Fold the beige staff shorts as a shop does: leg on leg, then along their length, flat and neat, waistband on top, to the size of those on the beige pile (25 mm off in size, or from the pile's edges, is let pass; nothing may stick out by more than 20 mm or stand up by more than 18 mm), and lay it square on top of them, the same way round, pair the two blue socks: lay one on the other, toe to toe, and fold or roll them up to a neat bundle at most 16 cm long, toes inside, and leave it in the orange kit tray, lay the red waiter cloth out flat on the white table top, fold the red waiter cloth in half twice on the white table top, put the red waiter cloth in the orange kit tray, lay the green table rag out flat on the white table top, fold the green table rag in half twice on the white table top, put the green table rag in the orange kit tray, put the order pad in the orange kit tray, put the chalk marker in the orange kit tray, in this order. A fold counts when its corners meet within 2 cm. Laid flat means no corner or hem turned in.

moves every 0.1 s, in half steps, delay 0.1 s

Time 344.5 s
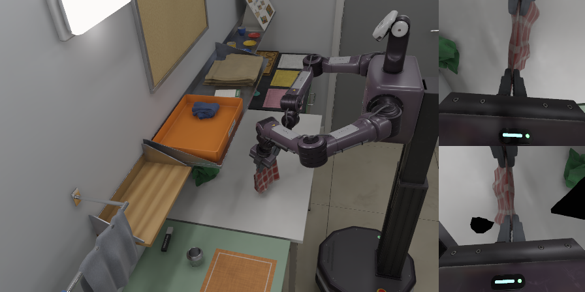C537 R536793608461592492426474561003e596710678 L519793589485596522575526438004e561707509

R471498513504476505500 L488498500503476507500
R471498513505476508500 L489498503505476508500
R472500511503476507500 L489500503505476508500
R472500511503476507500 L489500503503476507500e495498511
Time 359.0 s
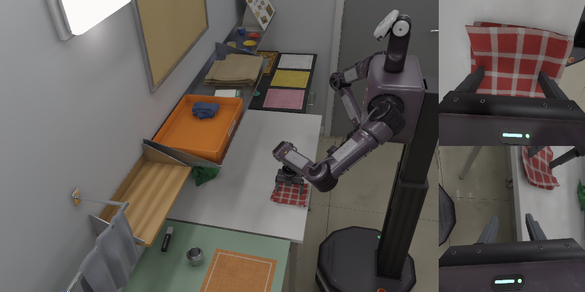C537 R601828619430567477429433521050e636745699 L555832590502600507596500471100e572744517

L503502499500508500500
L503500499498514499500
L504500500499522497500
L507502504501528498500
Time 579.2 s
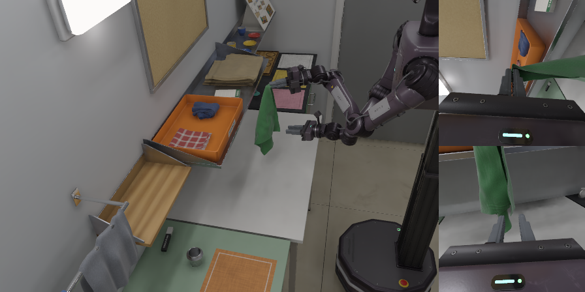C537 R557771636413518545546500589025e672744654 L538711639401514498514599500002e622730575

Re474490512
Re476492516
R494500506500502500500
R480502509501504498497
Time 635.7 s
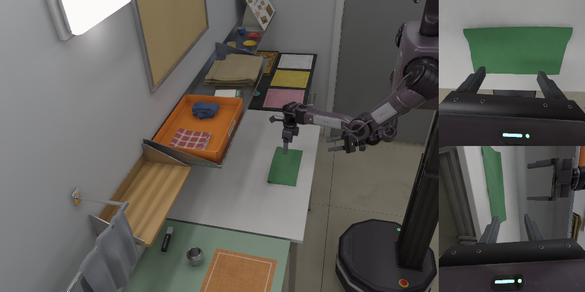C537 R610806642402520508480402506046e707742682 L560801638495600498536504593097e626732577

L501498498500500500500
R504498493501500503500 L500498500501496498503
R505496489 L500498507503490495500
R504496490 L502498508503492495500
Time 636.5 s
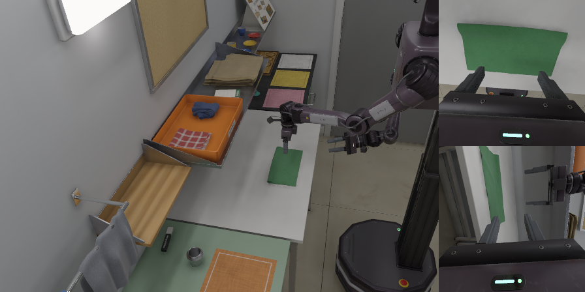C537 R611805641402518508483402506046e707742681 L559801641499600500529500596100e624729579

hold
hold
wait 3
R500500496
hold
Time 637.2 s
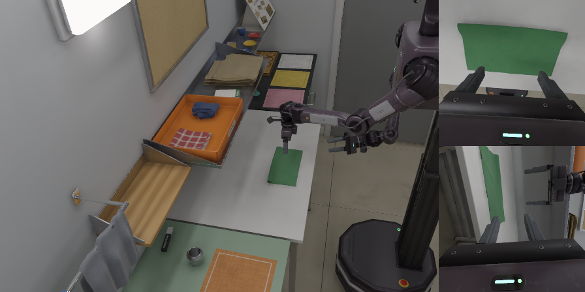C537 R611805641402518508483402506046e706742681 L559801641499600500529500596100e624729579

hold
hold
R501502498 L503502499
R501512498e499512502 L503512499e491504504
R501526498e500528504 L501526498e492522502
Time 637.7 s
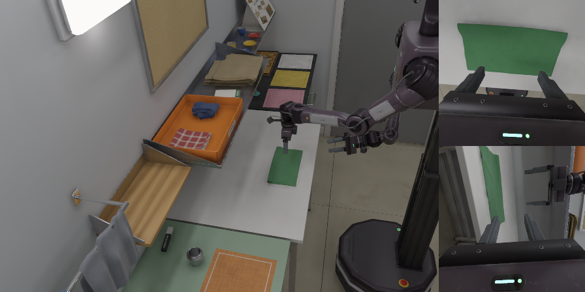C537 R611806641402518509483402506046e706743680 L559801641499600500529500596100e624729579

R501540498e499540502 L500540496e495536504
R501548498e498544496 L502548497e495536504
R501548498e498542496 L503546499e495534504
R501544498e498540499 L501542498500500500500e495534504
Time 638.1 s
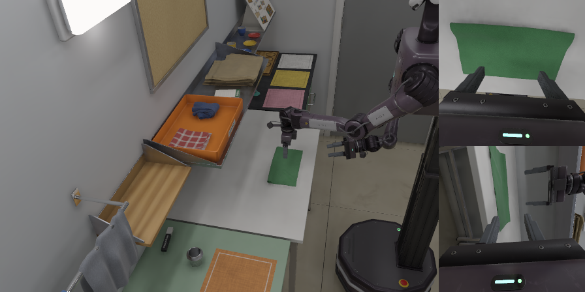C537 R611814641402518508483402506046e706750680 L559810641500600500529500596100e623736579

R502538497e499540502 L504538498e498536503
R502538497e499540502 L504538498e498538503
R501538498e501540503 L502538497e496538502
R501540498e501540503 L501538498e496538502
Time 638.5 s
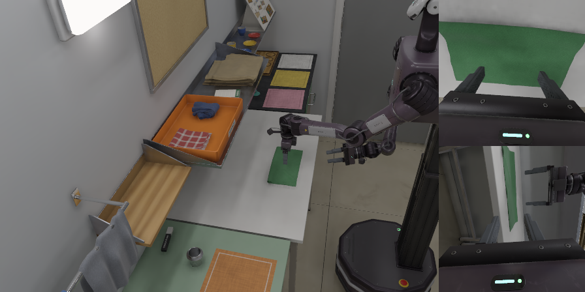C537 R611824640402518508483402506046e706760679 L559819641500600499529501596100e623745580

R501538498e500540504 L501536498e497538501
R501528498e501538510 L502528497e500540500
R501514498e501522510 L502514497e500526500
hold
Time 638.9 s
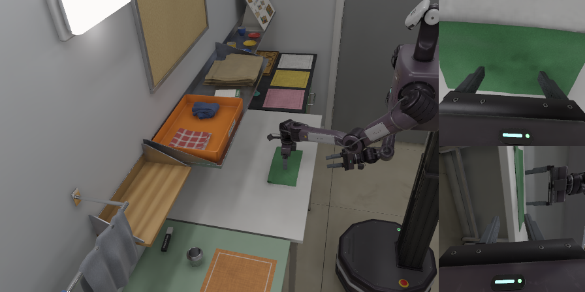C537 R611832640402518508483402506046e706769680 L559827641500600499529501596100e623754579

R501498498
hold
hold
L501508498
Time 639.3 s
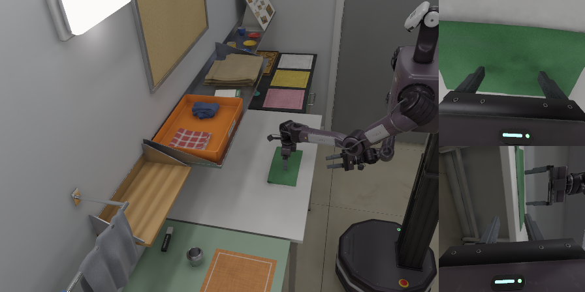C537 R611832640402518508483402506046e706769681 L559828641500600500529501596100e623755579

L501518498
L504520498
L504516498
L501510498
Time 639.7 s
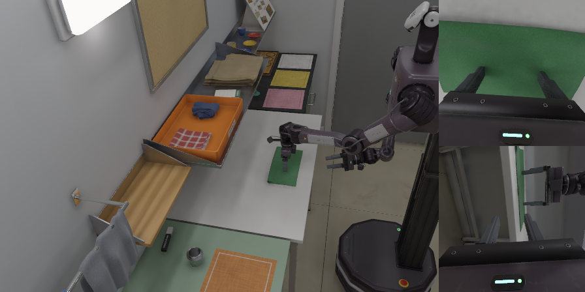C537 R611832640402518509483402506046e706769681 L559831641500600499529501596100e622755580

L501506498
hold
hold
L502502497
hold
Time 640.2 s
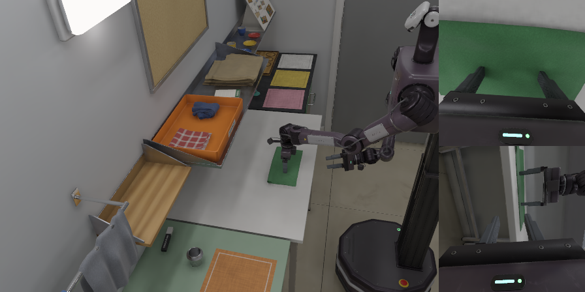C537 R611832640402518508483402506046e706769681 L559833641500600500529500596100e622754580

L502502497500500500500
L502502497500502500500
L502502497500504500500
L502502497500506500500
L502502497500508500500
L503502495500512500500
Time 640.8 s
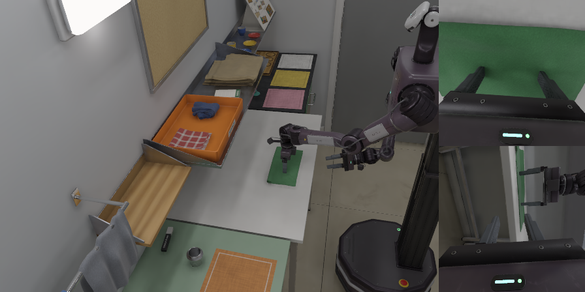C537 R611832640402518508483402506046e706769681 L559833641500600500533500595100e622754580

L503502495500516500500
L501502494500520500500
L501502494500522500500
L501502494500524500500
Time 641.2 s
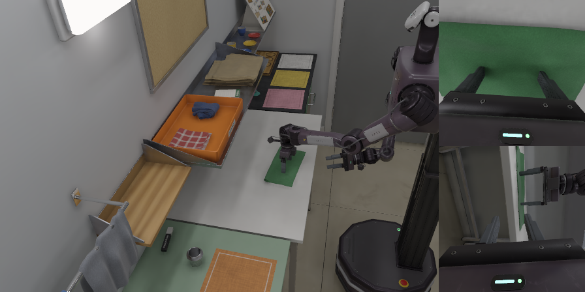C537 R611832640402518508483402506046e706769681 L559833641500600500544500590100e621754580

L501502494500526500500
L501502494498526499500
L501502494498526499500
L501502494500526500500
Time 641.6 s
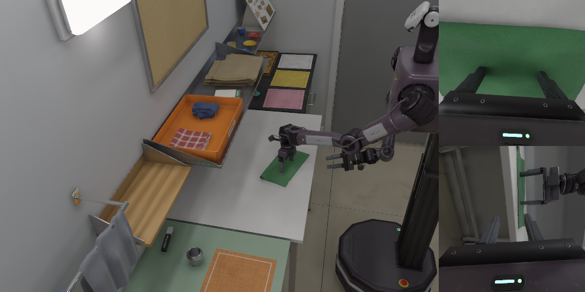C537 R611832640402518509483402506046e706769681 L559833641500600500560500580100e620753579

L503502492500526500500
L504502493500526500500
L504502493500526500500
L504502493500526500500
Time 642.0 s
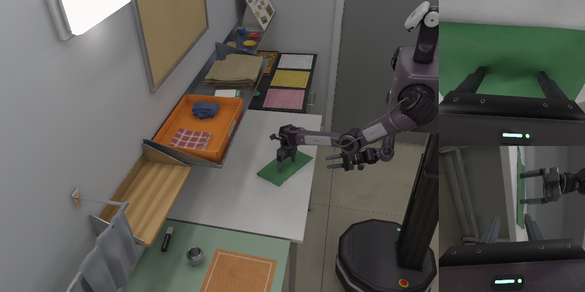C537 R611832640402518508483402506046e706769681 L559833640500600500574500567100e618752579

L504502493500526500500
L501502494500528500500
L501502494500528500500
L503502492498526499500
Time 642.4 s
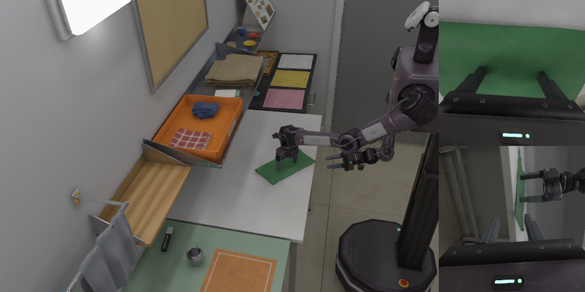C537 R611832640402518508483402506046e706769681 L559833640500600501586500550100e617752578

L504502493498526499500
L504502493500526500500
L504502493500526500500
L504502493500526500500
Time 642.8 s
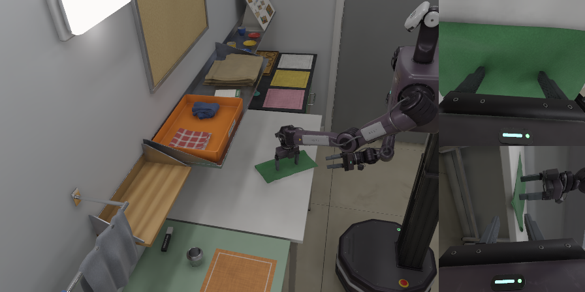C537 R611832640402518508483402506046e706769681 L559833639500600500594500533100e616751578

L504502493500526500500
L505502491500526500500
L505502491500526500500
L505502491500528500500
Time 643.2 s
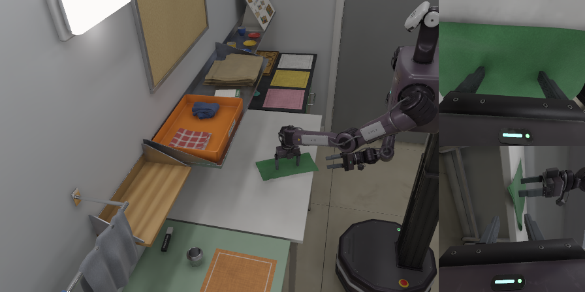C537 R611832640402518508483402506046e706769681 L560833638500600500599500514100e615750577

L506502494500528500500
L507502493500526500500
L505502491500526500500
L505502491500524500500
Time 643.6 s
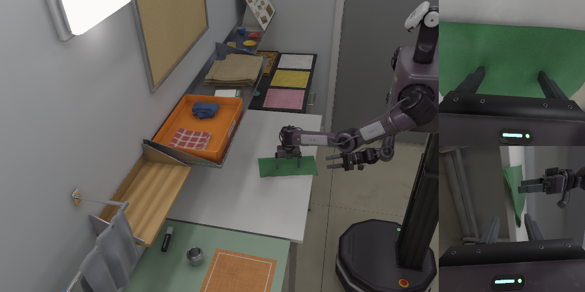C537 R611832640402518508483402506046e706769681 L561833638500600501600500494100e614749576

L507502493498522499500
L507502493500520500500
L508502495500518500500
L506502494500514500500
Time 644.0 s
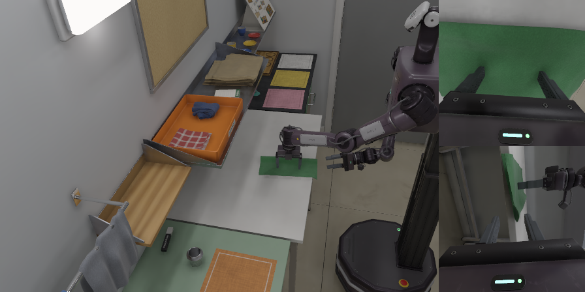C537 R611832640402518508483402506046e706769681 L561833637500600501598500479100e613749576

L505502496500512500500
L503502495500508500500
L503502495500506500500
hold
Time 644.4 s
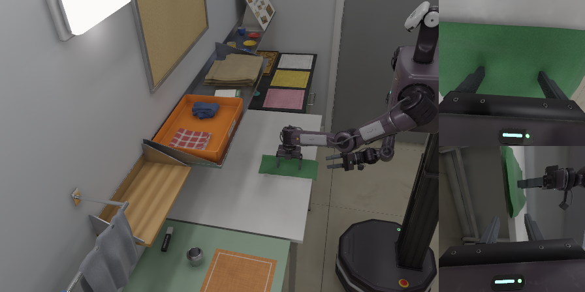C537 R611832640402518509483402506046e706769681 L562833637500600500596500471100e613749575

hold
hold
R501500498501498498500 L503496495
L503490495
L501482498
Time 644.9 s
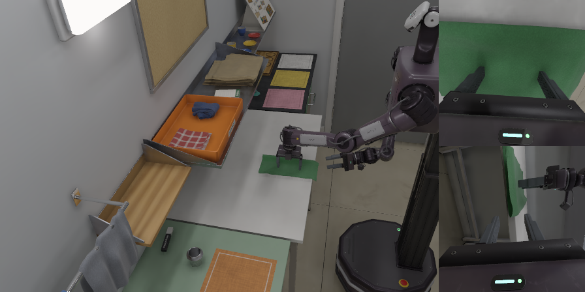C537 R611832640402519508482402505046e706769681 L562832636500600500596500471100e613749575

L501474498500500500497
L505476496501500503500
L507480493501500506491
L512476489505500510500
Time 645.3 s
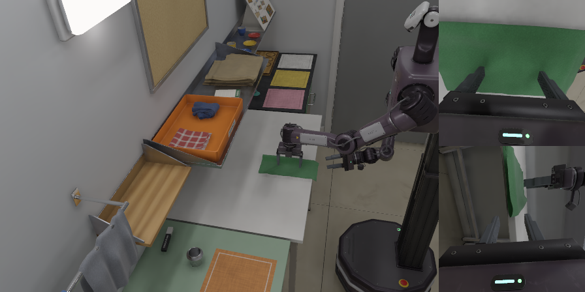C537 R611832640402519508482402505046e706769681 L562828636499600501596501471093e613750574

L515466483507502516491
L519462477507502519500
L522464476510502522493
L526474476510502522500
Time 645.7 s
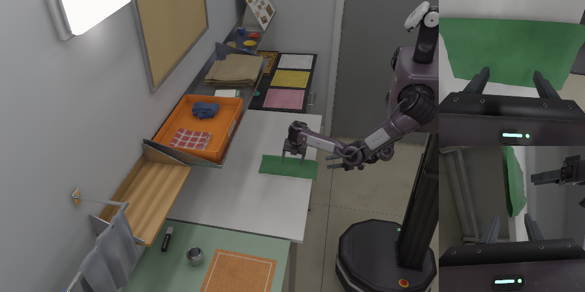C537 R611832640402519508482402505046e706769681 L565820632486599506594515470075e619758565

L530484474510504522495
L530488474511504523500
L533488473511502523494
L536490473511502523500
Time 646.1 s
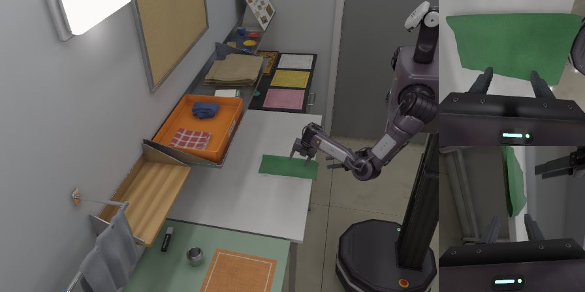C537 R611832640402519508482402505046e706769681 L571817627469594515589534470064e624764547

L537492474511504523494
L537492474510504522500
L536492475510504522494
L535496477511504523500
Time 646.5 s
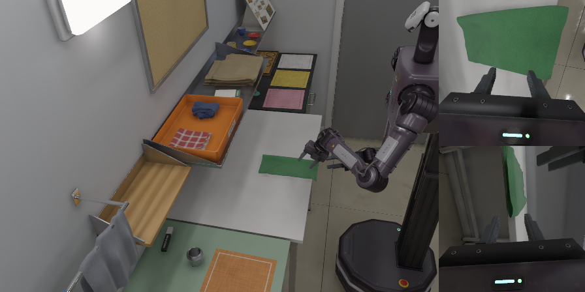C537 R611832640402519508482402505046e706769681 L579815621453585522581552471052e622758525

L535498477511502523496
L534498479511502521500e459446482
L532500482511502521500e466464502
L531504484511502521500e460474530
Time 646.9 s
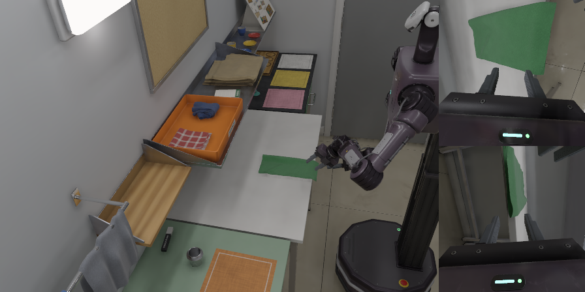C537 R611832640402519508482402505046e706769681 L586814617440574530570567474048e612744516

L532506482510502522500e456482555
L530510481510502525500e471504566
L530514481510502525500e501534559
L529516483510500525500e518548554
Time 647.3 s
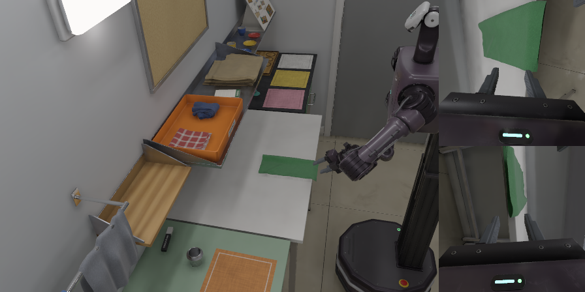C537 R611832640402519508482402505046e706769681 L593816613430560537557579479048e604741525

L530518490511500523500e546562521
L523520493511502523497e575568481
R500498500 L515522488510502525497e582562471
R496498502 L508526491510502525500e572550483
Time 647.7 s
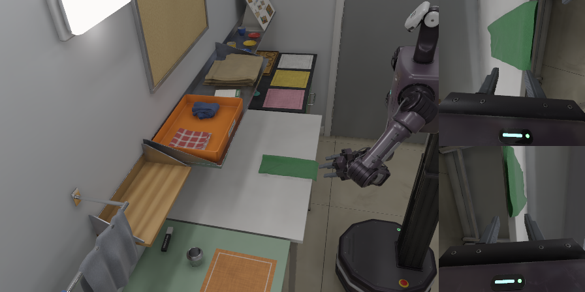C537 R611832640402519508482402505046e706769681 L598820610421544543542590485048e614753529

R494500506 L504534498511502523500e564542500
R492500509 L503538499511502521500e559538511
R490500508 L503540499509502520500e553534517
R494500506 L503532499507502516500e545526518
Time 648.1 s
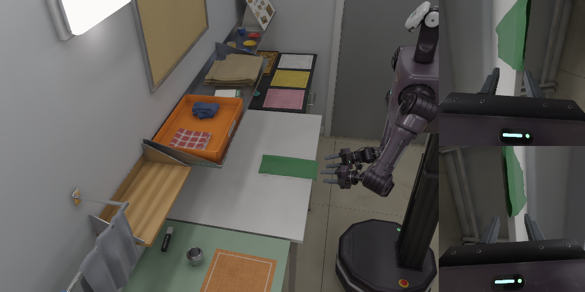C537 R609832642402519508482402505046e706769682 L598828609415526547525597492045e628763528

R496500502 L503522499504502509500e533516511
L504512498502500504500
R501500498498500499500
hold
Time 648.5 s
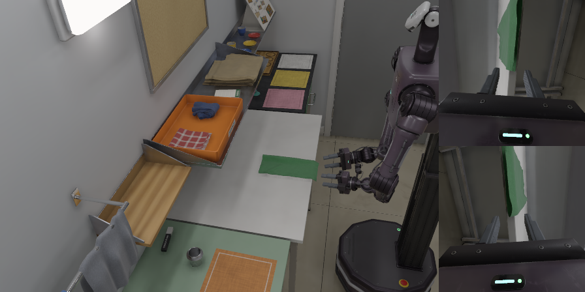C537 R608833642402519508482402505046e705769682 L599832609414519548518598495045e636767531

hold
R502498501
R500498500 L499500502
R490500501 L490502505
R480502502 L482502510e502502501
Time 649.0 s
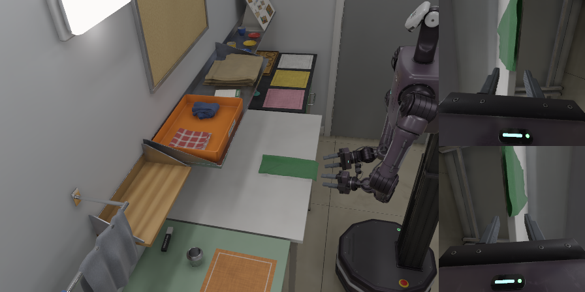C537 R608833642402519508481402506046e705769682 L598832609414519548519598494045e636767531

R472502504 L475502513e506502499
R470502503 L474502515e507502497
R470500503 L474500515e508502498
R473500502502500501494 L478500512500500500495e508502498
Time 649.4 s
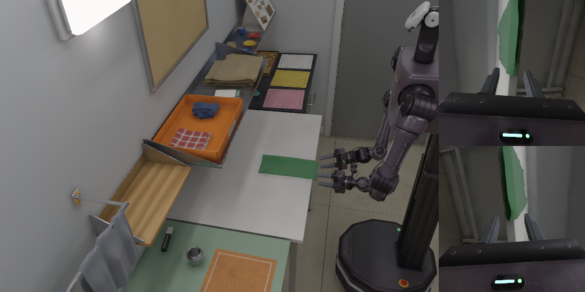C537 R602833643402519508481402506046e702770682 L593833612414519548518598495045e637768531

R481498500 L485498509e506502499
R490498501500500500484 L491498506500502500485e504502498
R497496501 L496496502
R500496500500500500491 L501496498500500500489
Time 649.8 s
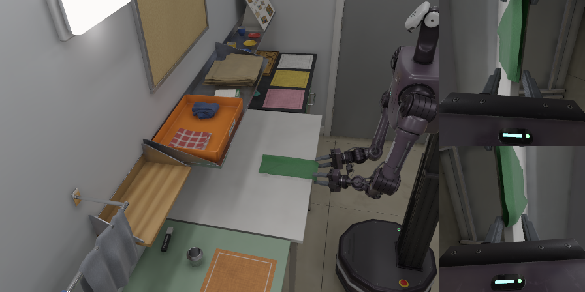C537 R598833643402519508482402505030e699770681 L589833615414519548518598494032e639768531

hold
R503498499 L503498499
R503498499500500500493 L503498499500500500493
R503498499
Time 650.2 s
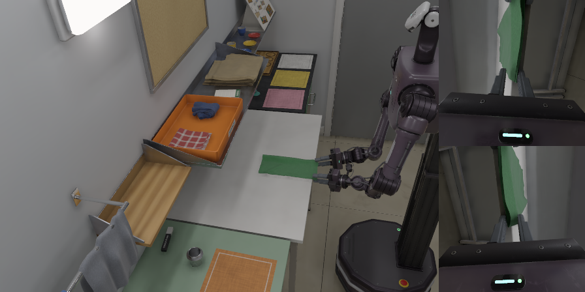C537 R597833644402519508482402505021e699770681 L589833615414519548519598494021e639768530

R503498499 L504498498
hold
R503498499
R503498499500500500486 L500498500500500500486
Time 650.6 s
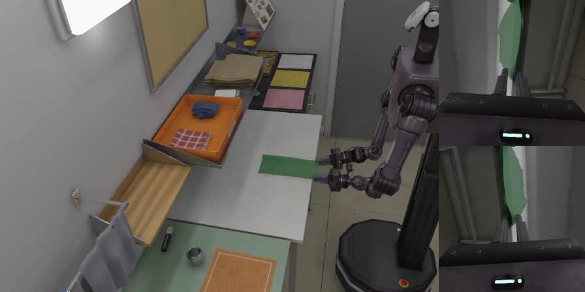C537 R598833644402519508481402505014e699770681 L589832614414519548519598494014e639768530

hold
hold
L503500499
hold
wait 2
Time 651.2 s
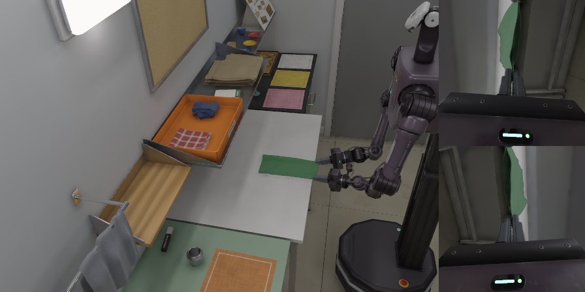C537 R598833644402519508481402505003e699770681 L589832614414519548519598495003e639768530

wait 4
R503494499 L502498501
R503488499 L502492501
R500482500499502497500 L500484500498500499500
R499474502498502496500 L497474501498500496500
R497464501499500494500 L497464501499500494500
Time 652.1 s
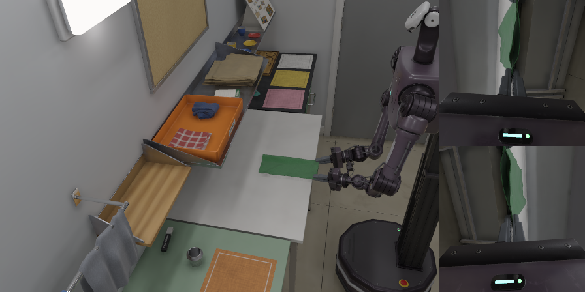C537 R598831643402520508480402506003e700769683 L589831615414520548519598494003e638768529

R497456501499500494500 L496456500499500494500
R494452501499500494500 L494450501499500494500
R494448501497500493500 L494446501497500493500
R494446501498500492500 L493446503498500492500
